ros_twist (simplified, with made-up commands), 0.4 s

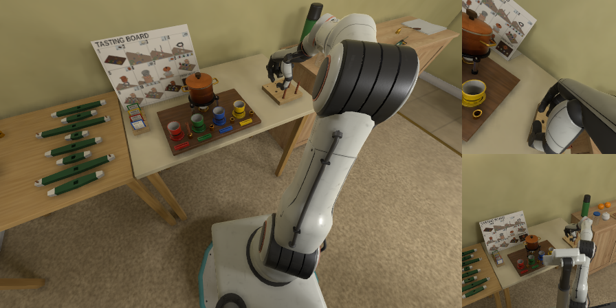R 699 -180 122, 3 2 -100, 96 29 4, 11, tips 25 44 155, 25 90 157, 9 62 105, -14 57 94, -31 55 85. Base. Camera 13 144 614, 57 -10 -82, -17 -99 0

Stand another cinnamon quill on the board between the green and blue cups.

twist: {linear: {x: 0.062, y: -0.157, z: -0.049}, angular: {x: 0.00, y: 0.01, z: -0.01}}
gripper: {position: 0.010}
thumb: {thumb_x: 0.000, thumb_y: 0.000, thumb_z: 0.000}
index: {index_x: 0.000, index_y: 0.000, index_z: 0.000}
middle: {middle_x: 0.000, middle_y: 0.000, middle_z: 0.000}
ring: {ring_x: 0.000, ring_y: 0.000, ring_z: 0.000}
little: {little_x: 0.000, little_y: 0.000, little_z: 0.000}
cmd_vel: {linear: {x: 0.000, y: 0.000}, angular: {z: 0.000}}
